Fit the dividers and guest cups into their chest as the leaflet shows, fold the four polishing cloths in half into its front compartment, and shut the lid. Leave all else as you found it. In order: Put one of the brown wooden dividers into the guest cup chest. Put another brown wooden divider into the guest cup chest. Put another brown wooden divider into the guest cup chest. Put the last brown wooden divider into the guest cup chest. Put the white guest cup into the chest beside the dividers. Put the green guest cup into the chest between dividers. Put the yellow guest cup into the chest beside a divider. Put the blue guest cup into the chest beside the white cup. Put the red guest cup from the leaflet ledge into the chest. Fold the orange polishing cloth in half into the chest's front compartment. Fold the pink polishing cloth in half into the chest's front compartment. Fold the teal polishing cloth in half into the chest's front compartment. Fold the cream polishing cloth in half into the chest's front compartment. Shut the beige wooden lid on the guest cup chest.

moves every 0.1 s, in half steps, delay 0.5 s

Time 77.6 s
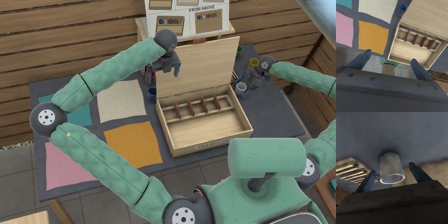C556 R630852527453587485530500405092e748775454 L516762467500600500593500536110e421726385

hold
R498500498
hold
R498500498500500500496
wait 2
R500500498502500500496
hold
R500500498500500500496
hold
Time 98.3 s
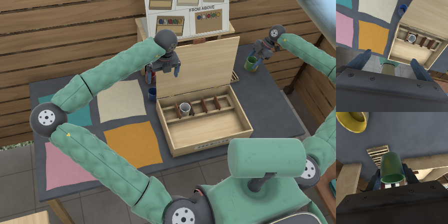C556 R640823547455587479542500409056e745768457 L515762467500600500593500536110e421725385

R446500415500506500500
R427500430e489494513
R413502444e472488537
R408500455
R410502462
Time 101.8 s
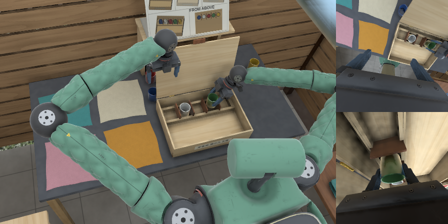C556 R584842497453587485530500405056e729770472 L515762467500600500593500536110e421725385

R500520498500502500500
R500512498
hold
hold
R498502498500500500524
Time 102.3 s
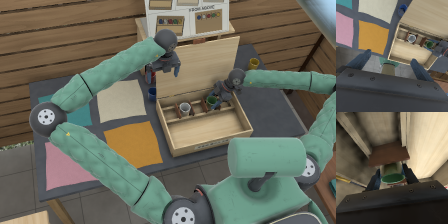C556 R584848497453587485530500405056e729773472 L515762467500600500593500536110e421725385

hold
hold
hold
hold
hold
R502484498
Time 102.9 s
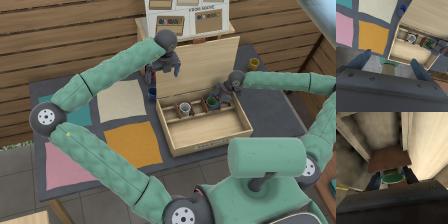C556 R584850497452587485530500404058e729774472 L515762467500600500593500536110e421725385

R504468498
R504456498
R504454496e504480496 Le504502504
R508454498
R516460501
R534468506
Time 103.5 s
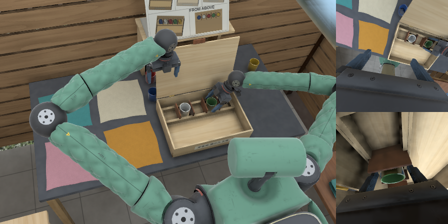C556 R585848497452587485530500404080e729773472 L515762467500600500593500536110e421725385

R555478513
R573484518
R589486520
R597484521e557500441
R599484523e553496440
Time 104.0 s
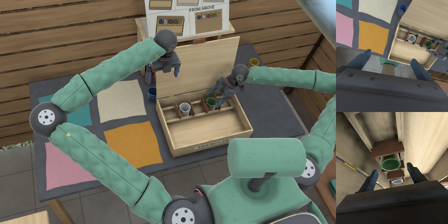C556 R588837497452587485530500404080e734769468 L515762467500600500593500536110e421725385

R597486527
R595488533
R592490547
R587494560
R581500572
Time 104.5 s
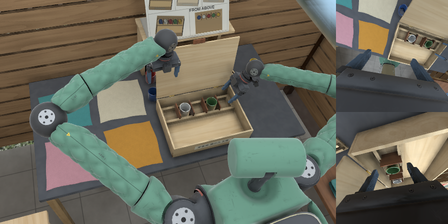C556 R609832502452587485530500404080e749769453 L516762467500600500593500536110e421725385

R572502578
R572504584e489496511
R570502586e487492517
R564502583
R558506579
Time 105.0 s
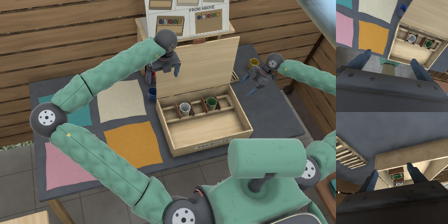C556 R633830515452586485530500405080e756771443 L516762467500600500593500536110e421726385

R547508572
R535510566
R523510563
R517510561
R511512559
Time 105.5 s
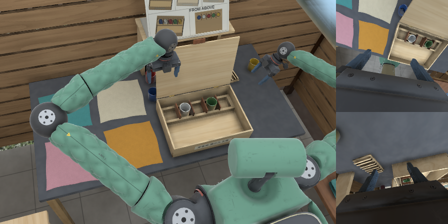C556 R651831536452586485530500405080e754771446 L516762467500600500593500536110e421726385

R509514559e460496542
R507516560
R507514560
R507514558
R507514556
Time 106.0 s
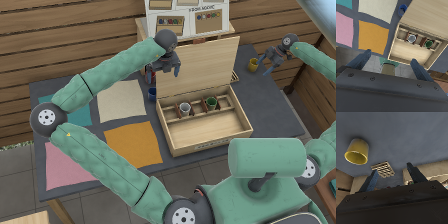C556 R659833554452586485530500405080e747771455 L515762467500600500593500536110e421726385

R502518544
R496522532
R491526516
R488526503
R484526495
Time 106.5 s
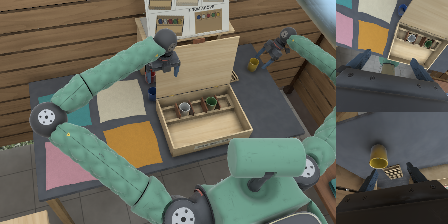C556 R661837570452586485530500405080e737772465 L516762467500600500593500536110e421726385

R482528491
R482528491
R482528493
R484526493
R486522493e485504513
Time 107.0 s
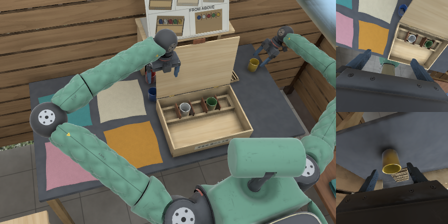C556 R660843576452587485530500405080e733774469 L516762467500600500593500536110e421726384

R492514494
R496504496
hold
hold
hold
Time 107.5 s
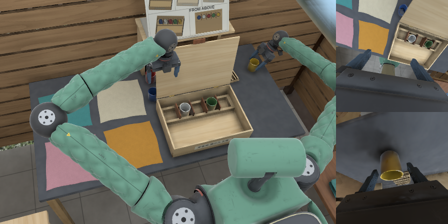C556 R656851575452587485530500405080e731776470 L515762467500600500593500536110e421725384

hold
R498498498500500500496
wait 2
R500500498500500500496
hold
R500500498500500500496
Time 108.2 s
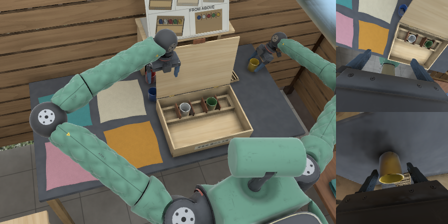C556 R655852575452587485530500404080e731776470 L515762467500600500593500536110e421725384

hold
R498498496500500500496
hold
R498498498502500500496
hold
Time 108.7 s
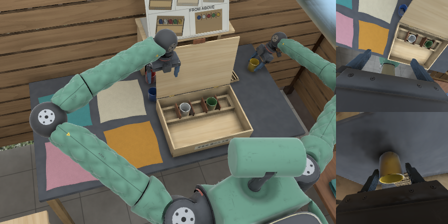C556 R655852575452587485530500405068e731776470 L516762467500600500593500536110e421725384

R500500498500500500496
hold
R500500498500500500496
hold
hold
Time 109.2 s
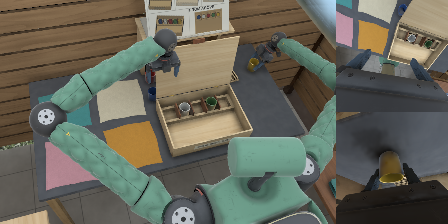C556 R655852575452587485530500405060e731776470 L516762467500600500593500536110e421725384

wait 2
R498484496
R498464496
R498446496
R498442494
R496440496
R496440492
R493448478
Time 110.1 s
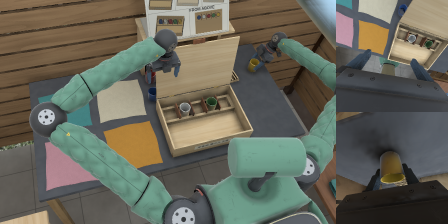C556 R655850575452586485530500404056e732775470 L516763467500600500593500536110e421725385

R490456457e519482483
R485468431e534486470
R482476413e540490462
R481482401
R477484399
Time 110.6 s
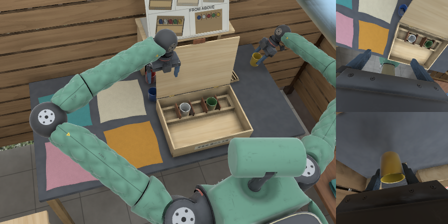C556 R654835574452587485530500404056e735771467 L515762467500600500593500536110e421725384

R477482397
R477482395
R475482395
R471484396
R459488402
